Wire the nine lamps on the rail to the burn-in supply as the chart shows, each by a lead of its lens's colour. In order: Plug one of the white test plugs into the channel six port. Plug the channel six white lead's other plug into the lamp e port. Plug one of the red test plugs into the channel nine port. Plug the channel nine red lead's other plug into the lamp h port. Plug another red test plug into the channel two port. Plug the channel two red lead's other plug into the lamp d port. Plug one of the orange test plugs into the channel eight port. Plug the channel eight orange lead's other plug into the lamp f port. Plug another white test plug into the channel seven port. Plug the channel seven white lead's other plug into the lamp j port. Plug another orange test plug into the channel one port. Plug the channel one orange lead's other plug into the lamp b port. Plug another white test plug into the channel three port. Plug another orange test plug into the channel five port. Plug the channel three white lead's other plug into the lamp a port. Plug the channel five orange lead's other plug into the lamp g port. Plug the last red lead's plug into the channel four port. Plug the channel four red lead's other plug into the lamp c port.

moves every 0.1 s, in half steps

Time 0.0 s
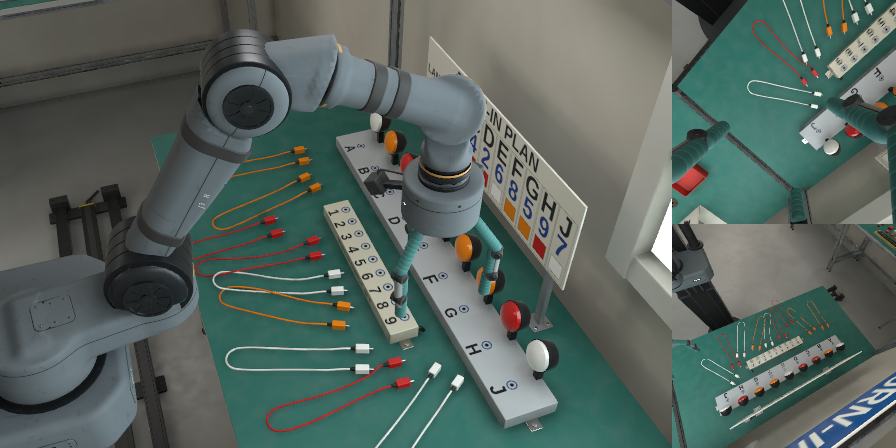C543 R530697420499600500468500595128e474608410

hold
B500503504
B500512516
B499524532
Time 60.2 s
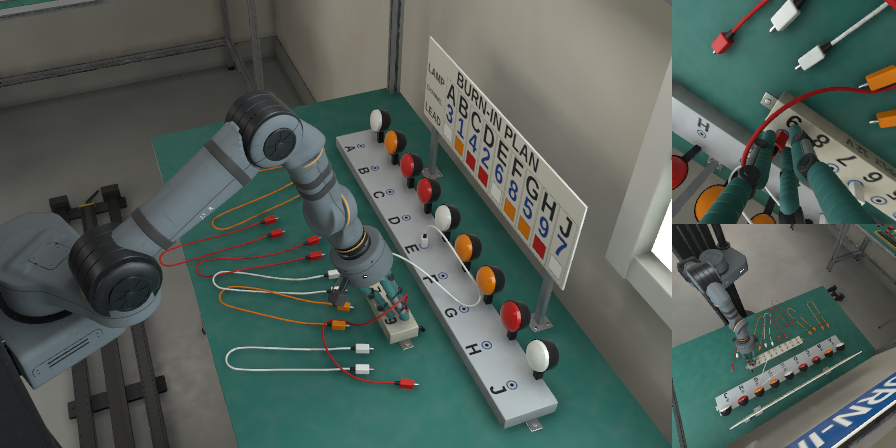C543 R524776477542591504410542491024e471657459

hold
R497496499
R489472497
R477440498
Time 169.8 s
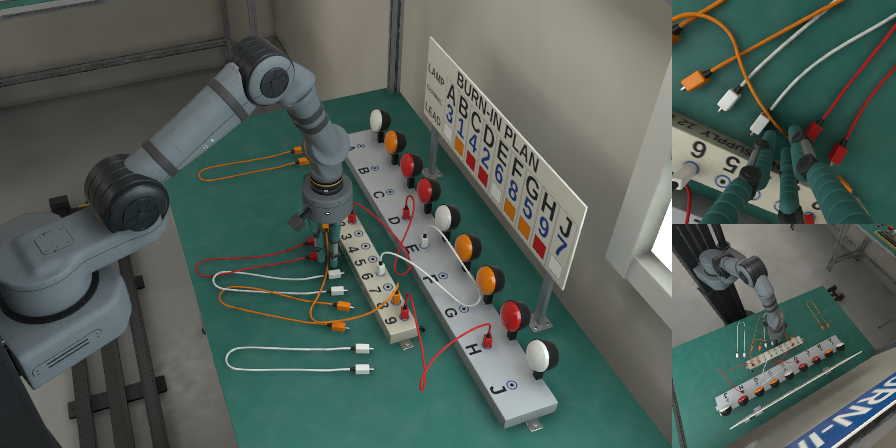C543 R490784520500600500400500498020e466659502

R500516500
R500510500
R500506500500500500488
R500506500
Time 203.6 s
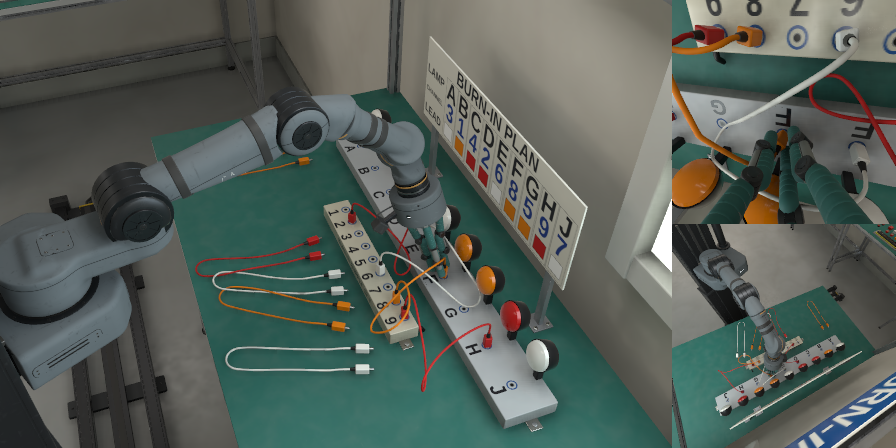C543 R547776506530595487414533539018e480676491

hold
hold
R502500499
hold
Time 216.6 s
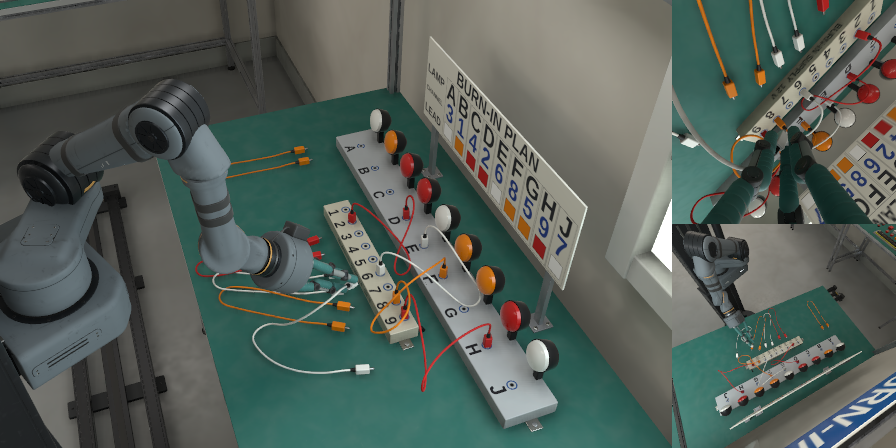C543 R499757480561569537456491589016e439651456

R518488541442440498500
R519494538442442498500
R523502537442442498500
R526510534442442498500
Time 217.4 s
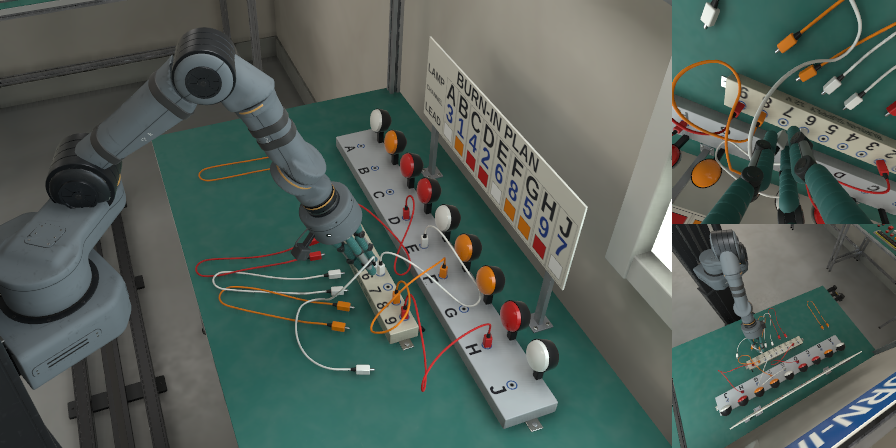C543 R511763494540591510408539504016e449645481

R538552523466462498500
R536554520483482499500
R522536510
hold
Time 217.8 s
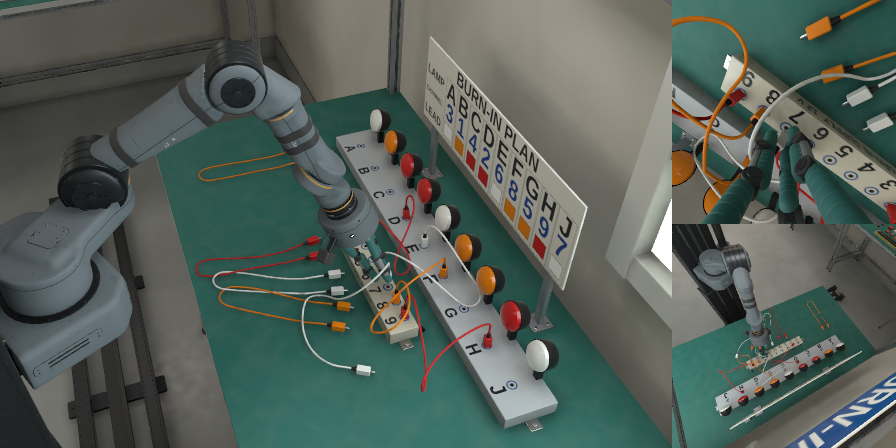C543 R517772497539592503409539487016e458653488

hold
hold
R501502502
hold
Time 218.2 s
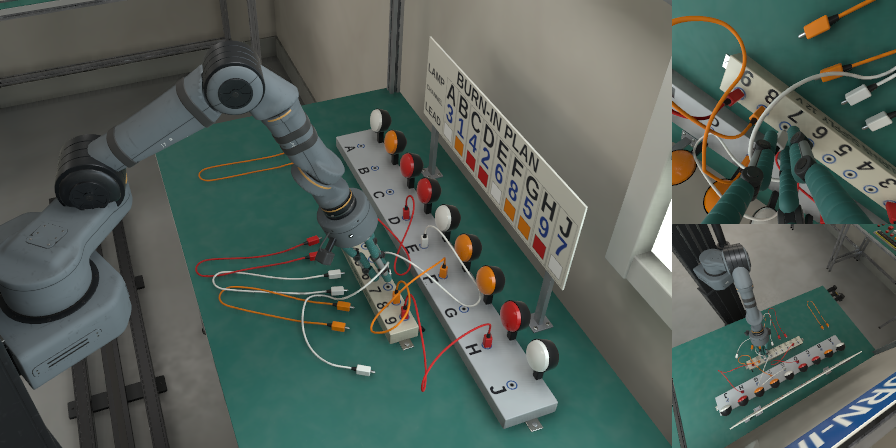C543 R517771497540592503409540488016e457654488

R500502500
R500506500
R500512500
R500512500
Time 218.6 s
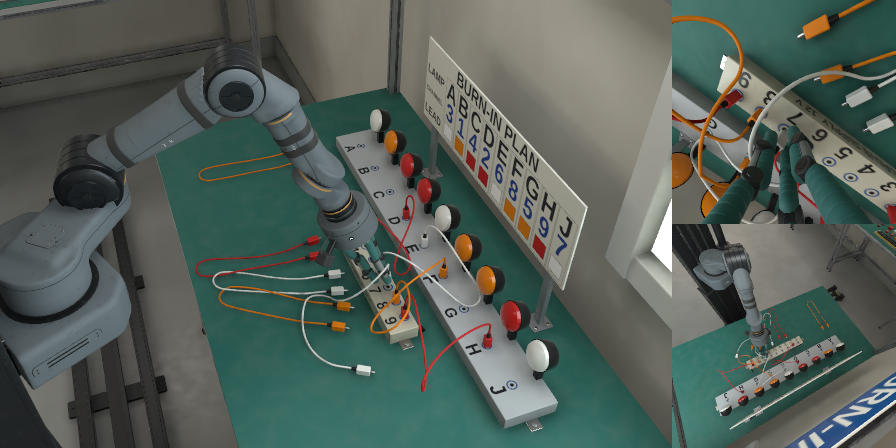C543 R517773497539592503409539488016e458655488

R500510500
R500510500
R500512500
R498516501
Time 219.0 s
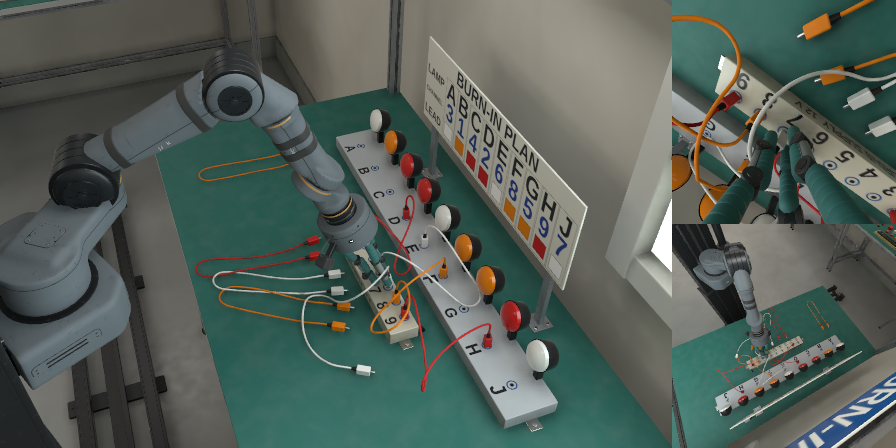C543 R517775497540592503409540488016e457657488

R498518501
R498520501498498501500
R498522501
R498522501499500503500
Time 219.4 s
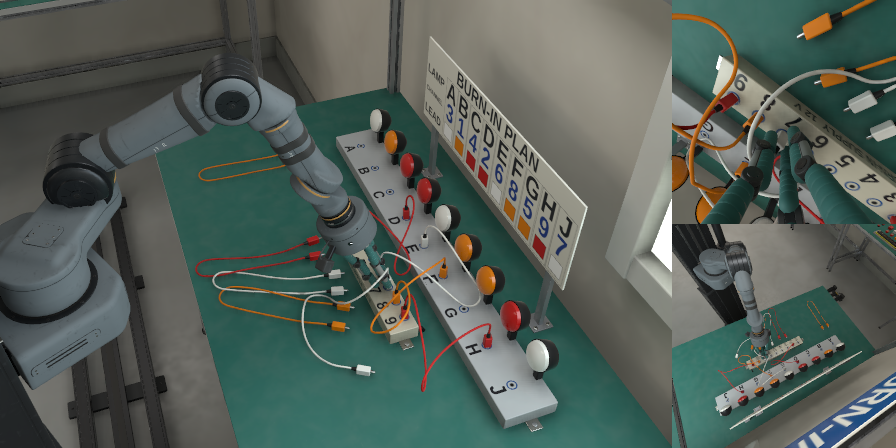C543 R517776497541591503410541487016e456659489

hold
R498514501
hold
hold
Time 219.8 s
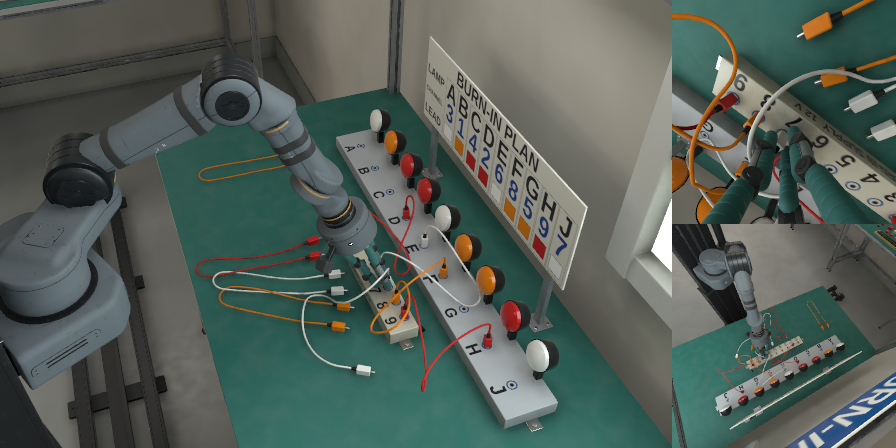C543 R517776497541591503410541487016e456660488

hold
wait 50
R498508501
R498502501499500503513
hold
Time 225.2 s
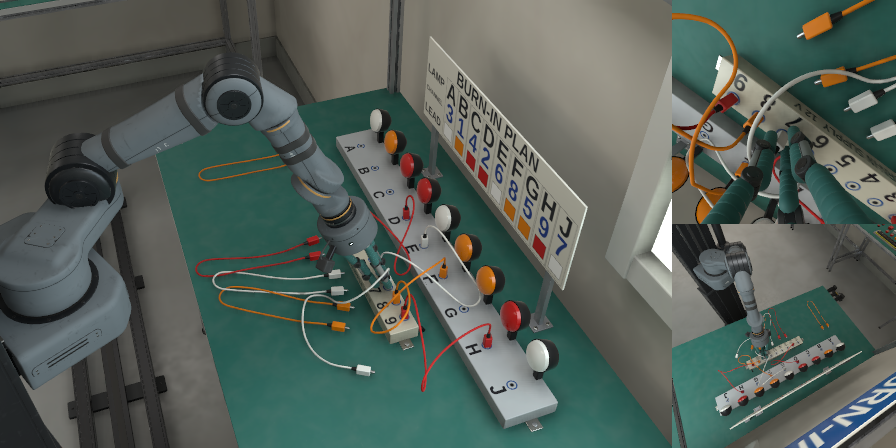C543 R517776497540592503409540487018e457659488

R498500501
hold
R497494499
R489470497
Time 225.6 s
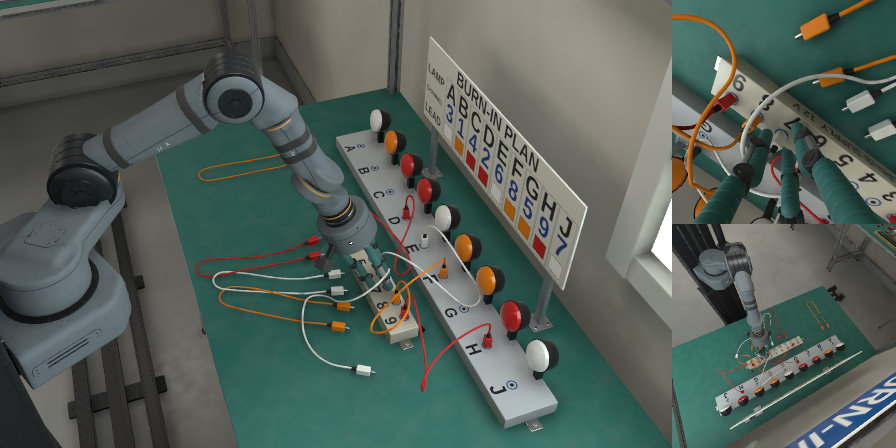C543 R517776497540592503409540487029e457658489

R477440498
R466410495
R458392493503504501500
R456394490514520500500
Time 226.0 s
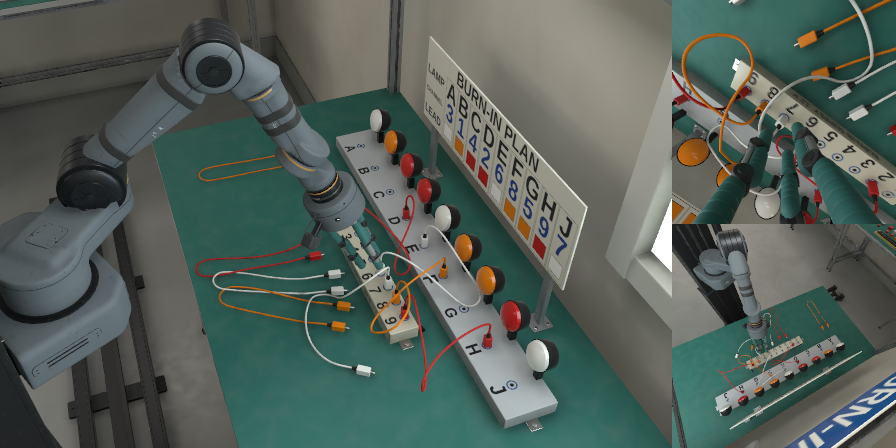C543 R510758496541591503409541489029e449641486

R458404486525536499500
R465424486536550497500
R474442488542556495500
R477454486542558492500
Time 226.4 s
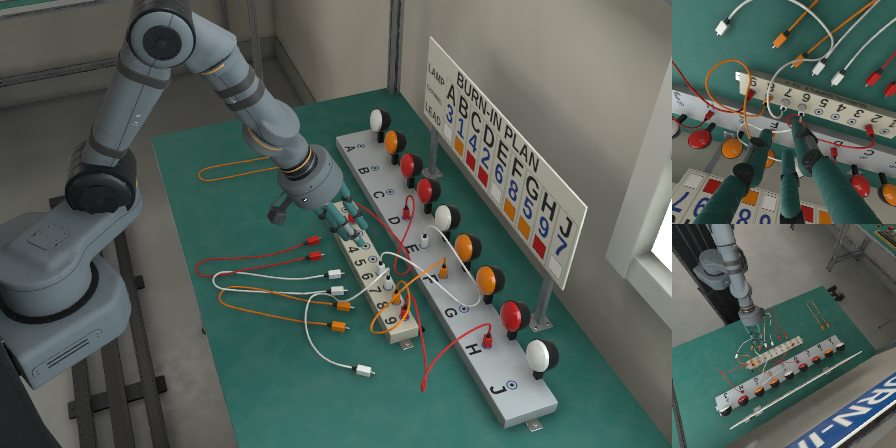C543 R503741494545589510412542523029e434628480

R481460481540556492500
R482464476539554490500
R485468469538554488500
R488476458541554486500
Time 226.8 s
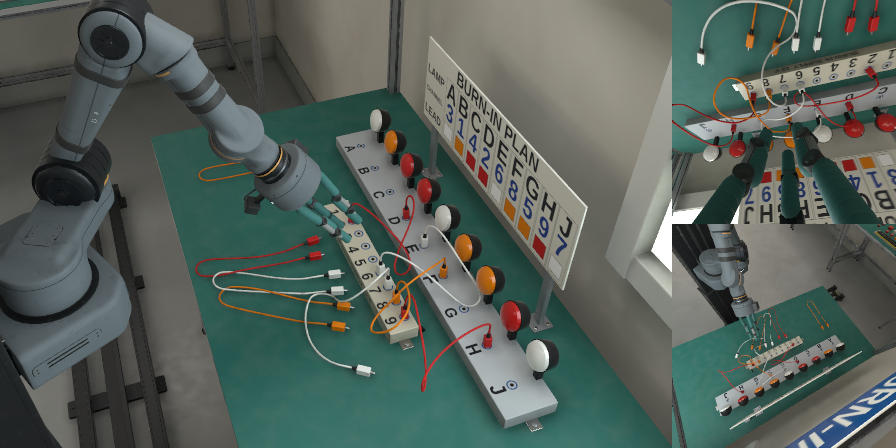C543 R499732489559580515439532573029e419627478

R490486450544556484500
R495504442548560482500e478530472
R500518439551562480500
R501528441552562477500
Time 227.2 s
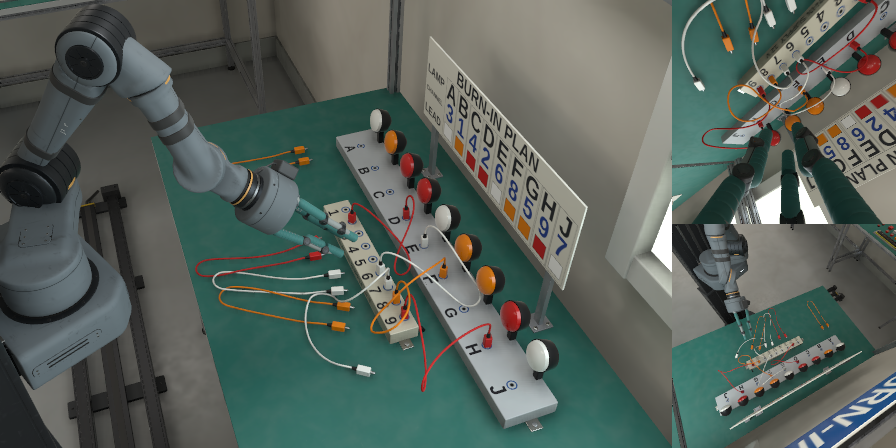C543 R497732478575565512479505598029e415632472

R504536446553562479500
R504542450555558478500
R503546456557556479500
R502550461558554480500
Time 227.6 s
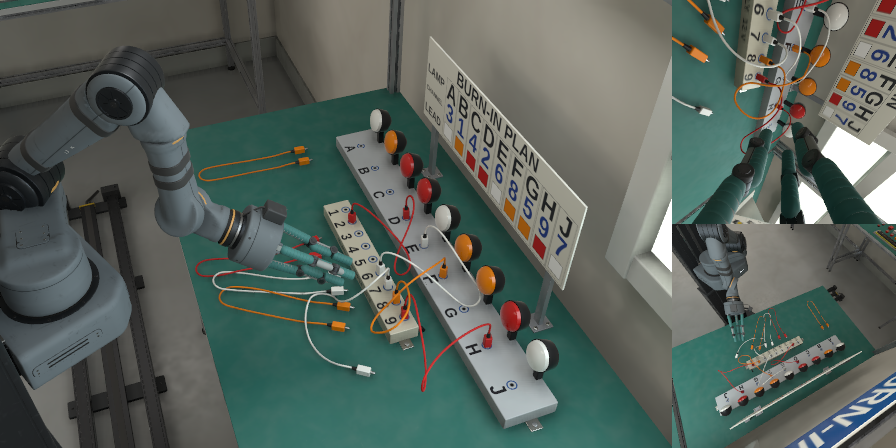C543 R498741466587549500521464591029e424646468

R503552467560552479500
R503556470563554480500e535588518
R500558474564552481500
R501560478563550484500
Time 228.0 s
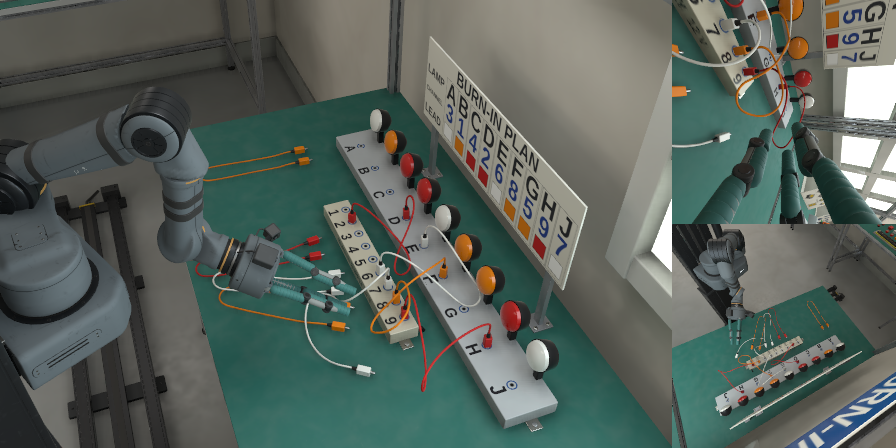C543 R498752459591539485541425552029e430664470

R497564480566550485500
R493572485564548486500
R490582492561544488500
R487582498543530494500
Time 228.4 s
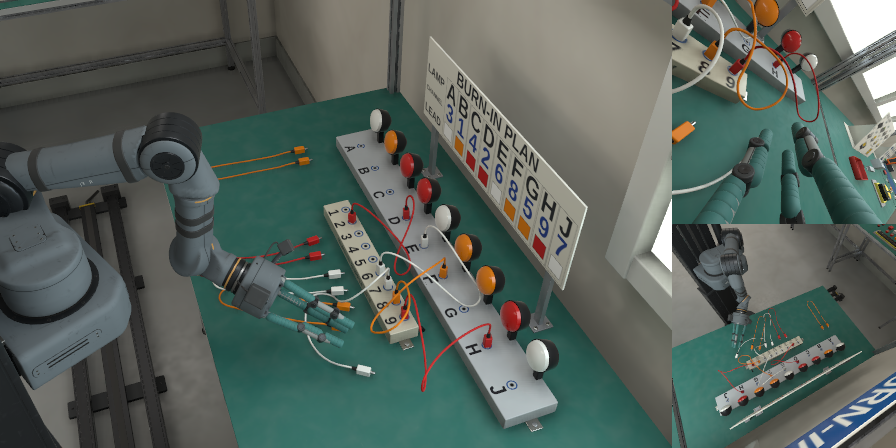C543 R497768455587540471541409497029e432680476

R488572503521514499500
R492544505
R497516502
hold
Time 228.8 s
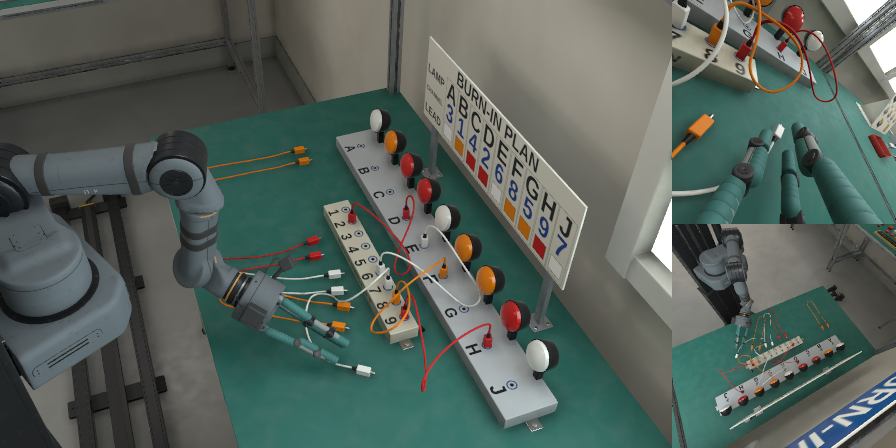C543 R495777456586541469539409486029e432688478

hold
R508504497
R515508493500498500500
R523514488500496500500
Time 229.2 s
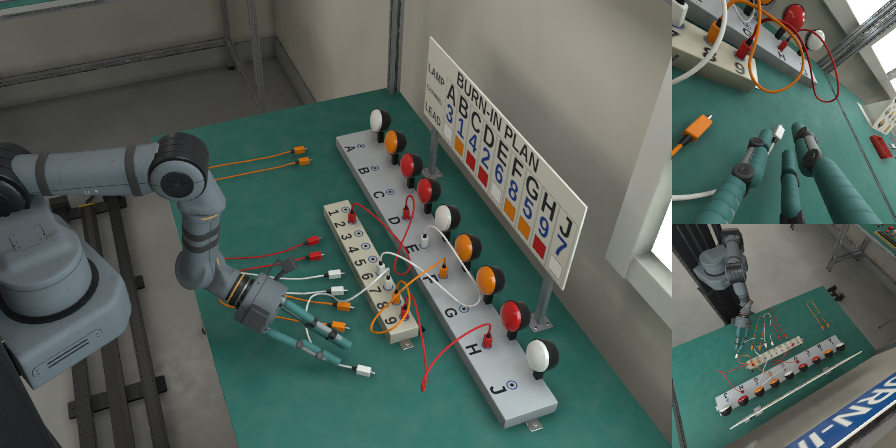C543 R497778455586542470539409486029e433689477

R527518486500494500500
R527522486500492500500
R524522490
R516518492501496502500
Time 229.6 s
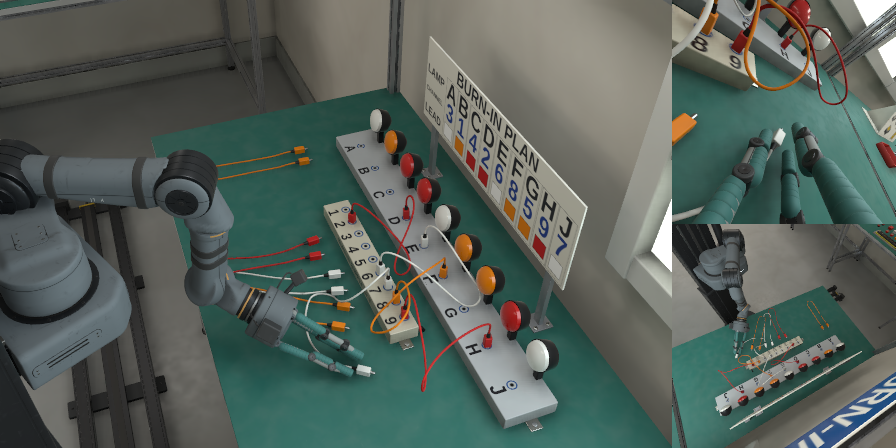C543 R502783452587541473540409488029e436694471

R508510497
R504506500
R506508499500500500478
hold
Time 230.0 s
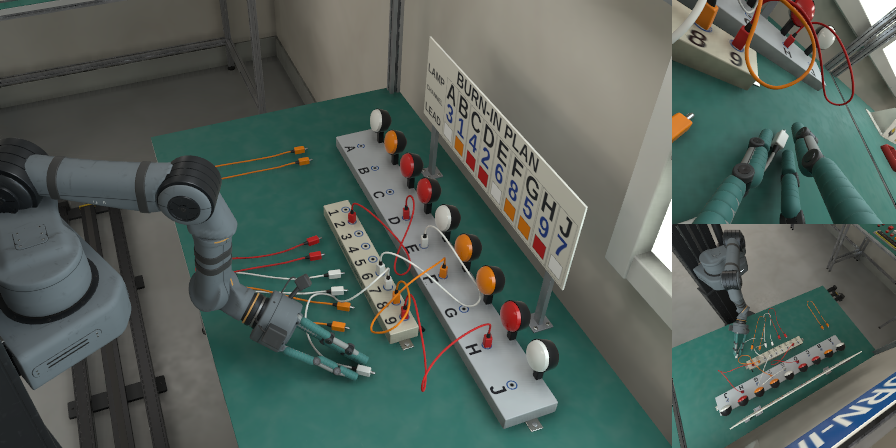C543 R504784451587542474540409488029e437695470

R502506496
R502504496
hold
hold
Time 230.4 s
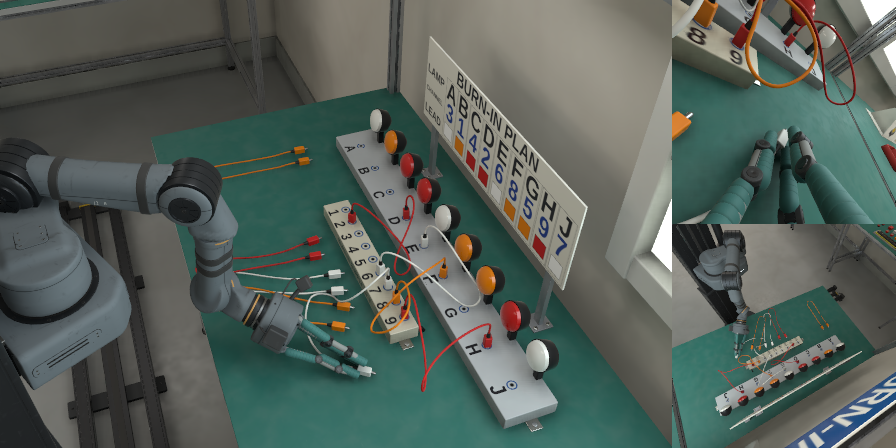C543 R504785451587542474540409488017e438696470

hold
hold
hold
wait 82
R503470501494498501500
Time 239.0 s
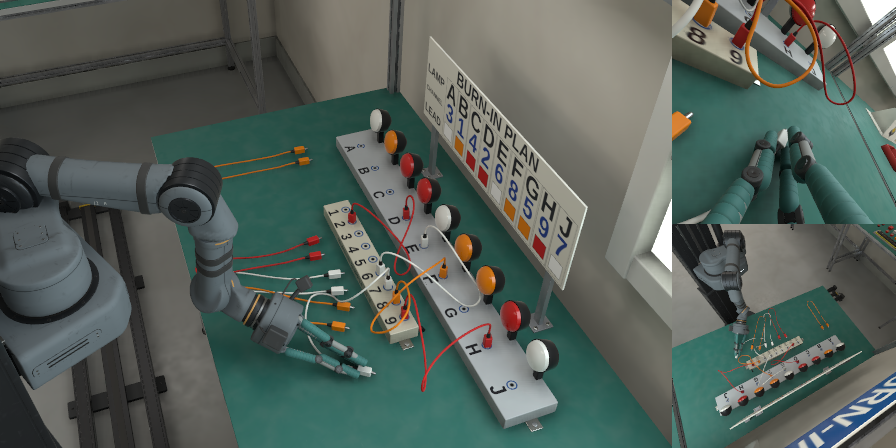C543 R504785451587542474541409489016e438696470

R506438501483494503500
R512420500462486507500
R519416500438478510500
R526424500428474517500
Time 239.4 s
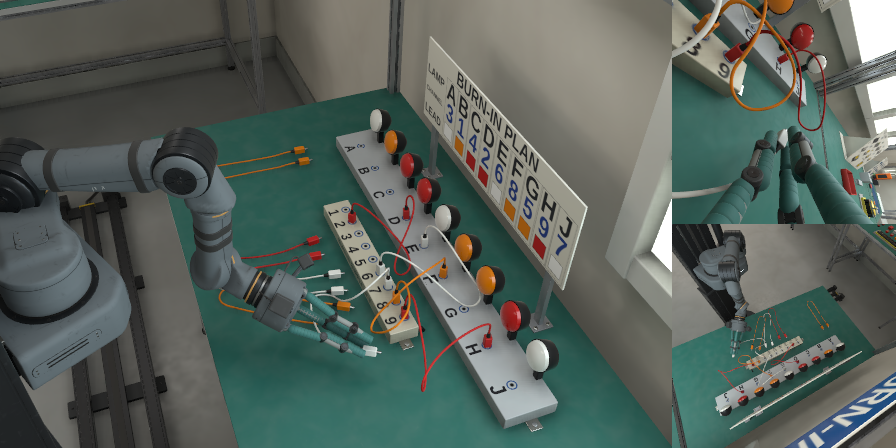C543 R507770451588540472545412517016e438682472

R529434501427472519500
R534442498430468524500
R537444496431466529500
R543448494434466534500
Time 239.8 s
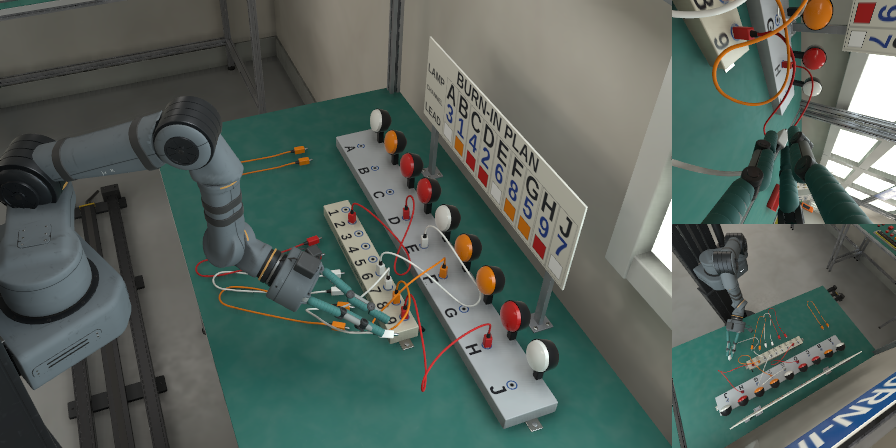C543 R515755451586542471548451573016e441668472

R548450494436464537500
R551454492440462540500
R555458490444458542500
R560462486446454543500
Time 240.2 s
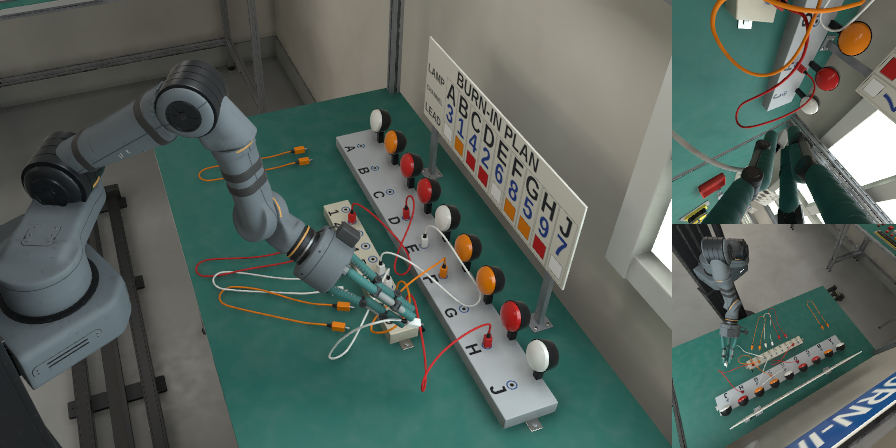C543 R526745449579555475530501595016e445652471

R564468486451450542500
R566474485455446542500
R565480483460444541500
R566486485462440540500
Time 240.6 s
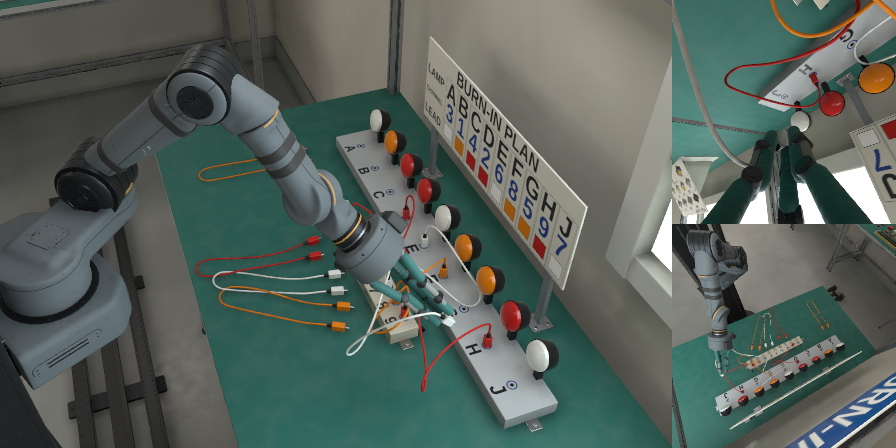C543 R540740445567572483484536592016e452643465

R566492485466440536500
R555500487472448527500
R545504493478456518500
R539508495483460515500
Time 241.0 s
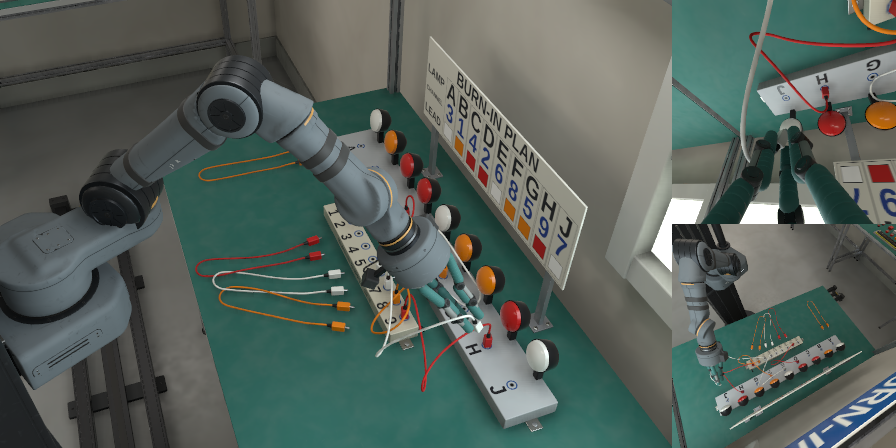C543 R551740441556582491445545571016e463642457

R542512495482454516500
R552522493477440519500
R557536490474430519500
R555548490473426514500
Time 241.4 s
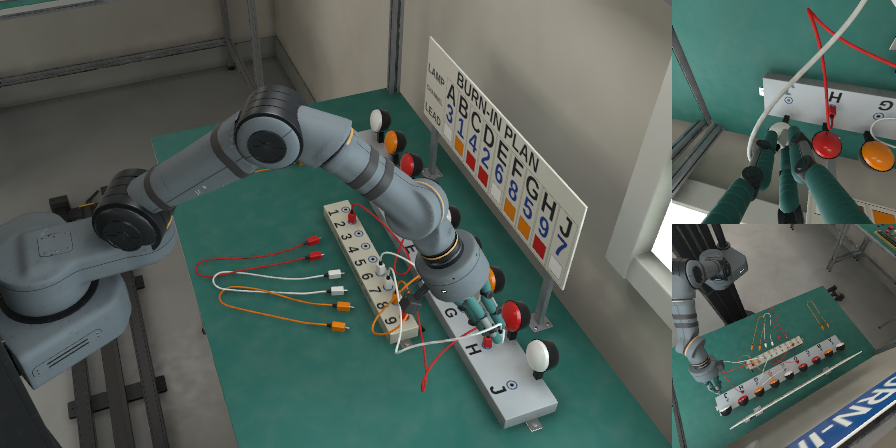C543 R562746439546589498415544529016e476648447

R546566490476430508500
R539592495480440503500
R532604499486458500500
R520596502493480497500
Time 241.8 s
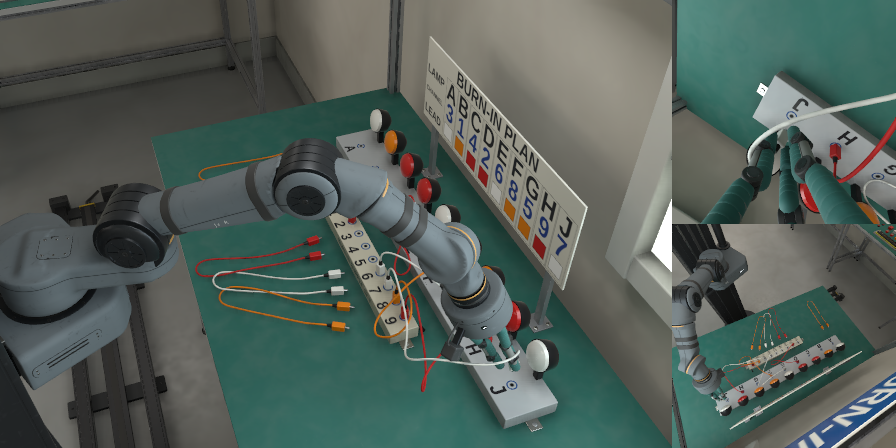C543 R569765437542591503410542489016e488664439

R509566504499494498500
R501530502
hold
hold
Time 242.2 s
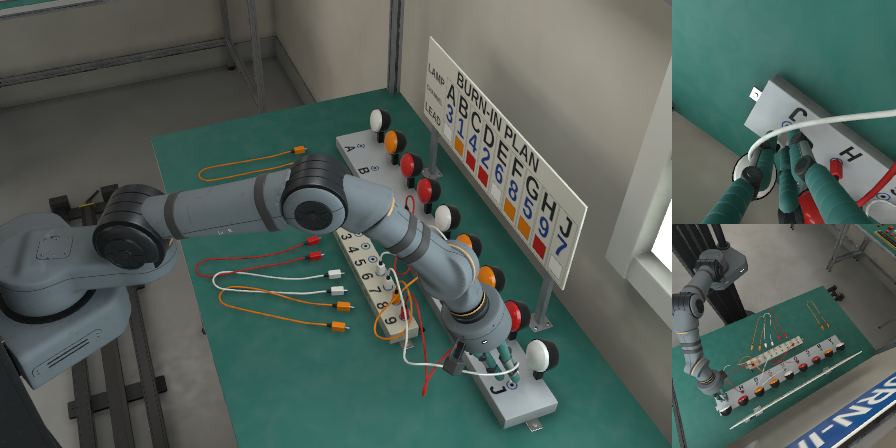C543 R570771437542591504410543488016e490670438

R501502502
hold
hold
hold
R501506502
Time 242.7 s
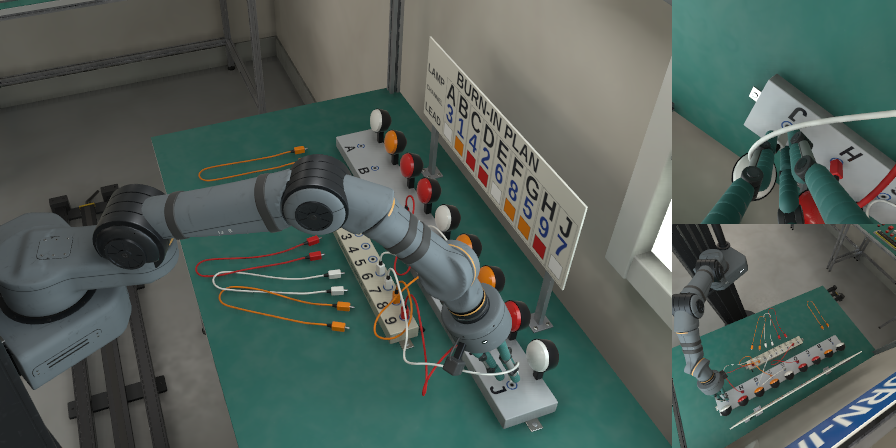C543 R570771437542591504410542488016e491670438

R501514502
R501514502
R501510502
R500510500
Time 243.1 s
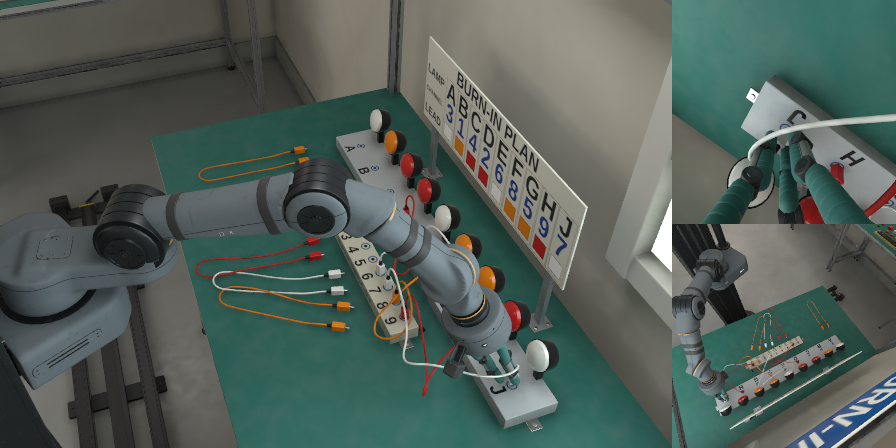C543 R570773438542590504410543489016e491672438

R498514501
R498516501
R498518501
R498522501
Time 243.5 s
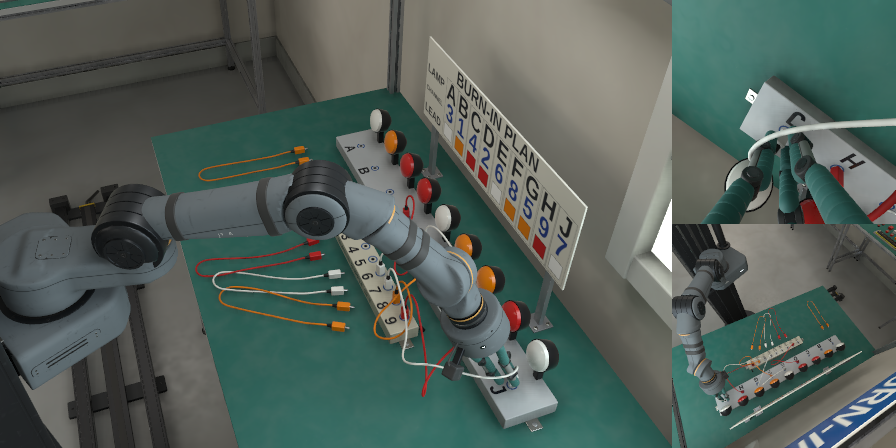C543 R570774438543590504411544488016e491673438

R498524501
hold
hold
R498516501
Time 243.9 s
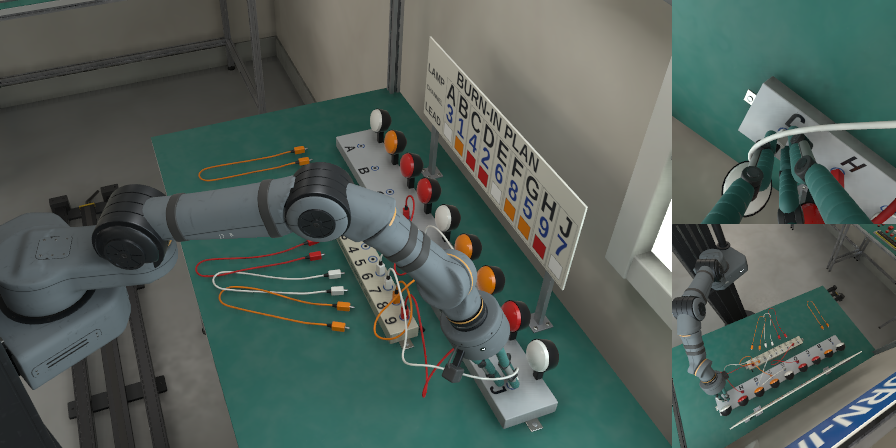C543 R570776438543590504411544488016e492674438

hold
hold
hold
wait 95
R498508501
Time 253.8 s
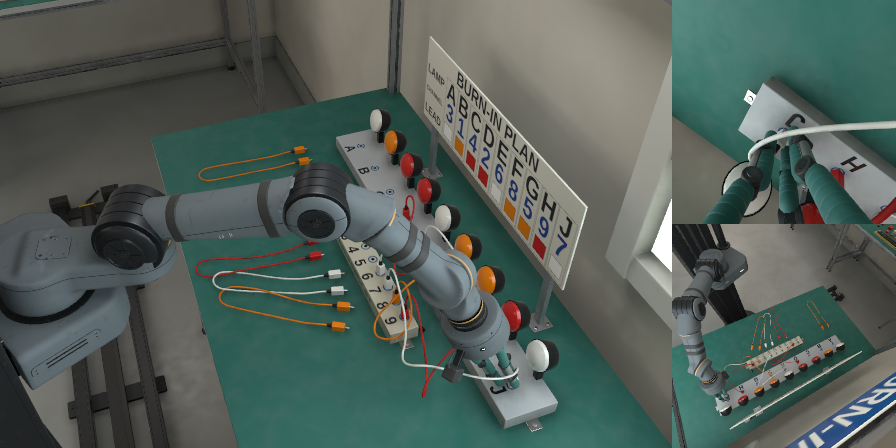C543 R570776438544590504411544488016e492674438

R498502501499500503513
R498500501
hold
hold
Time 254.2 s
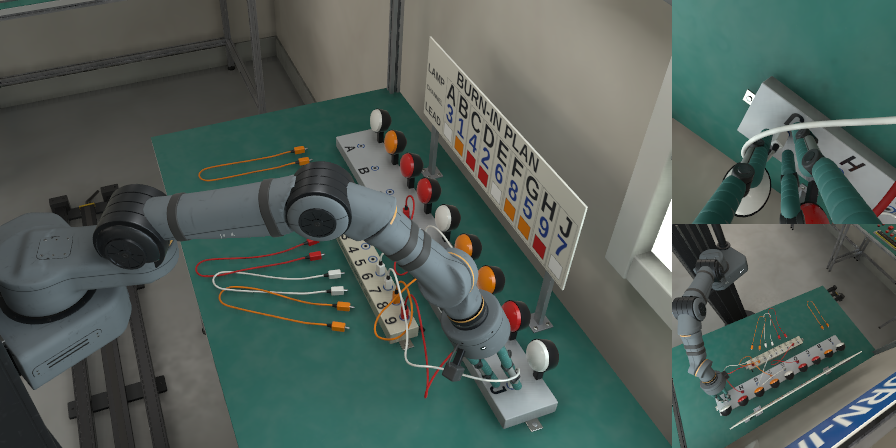C543 R570776438543590504410543488029e492674439

R497496499
R490474499
R479448497503502501500
R468424494511510503500
